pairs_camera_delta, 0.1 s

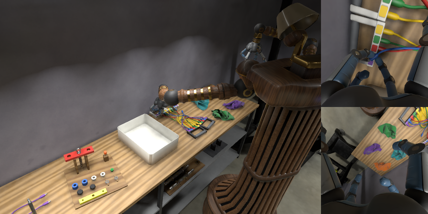R 760 -374 1840, -5 84 54, -69 -42 59, 163, tips 0 -148 155, 79 1 179, 0 35 132, -80 0 179. L -2 49 1999, -9 72 69, 98 -7 20, 163, tips 0 149 155, 14 0 177, 0 -34 132, -15 0 178. Base. Camera 1170, 5 -84 -54

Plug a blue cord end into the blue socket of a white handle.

R: position x=+0 y=+0 z=+0 grip=-1 thumb thumb_x=+0 thumb_y=+0 thumb_z=+0 index index_x=+1 index_y=+1 index_z=+0 middle middle_x=+0 middle_y=+0 middle_z=+0 ring ring_x=+0 ring_y=+0 ring_z=+0 | L: position x=+0 y=+3 z=+1 rotation rx=+0.5 ry=+0.4 rz=+0.4 thumb thumb_x=+0 thumb_y=+0 thumb_z=+0 index index_x=-8 index_y=+0 index_z=-4 middle middle_x=+0 middle_y=+1 middle_z=+0 ring ring_x=+7 ring_y=+0 ring_z=-3 | base forward=+0 left=+0 turn_left=+0.0
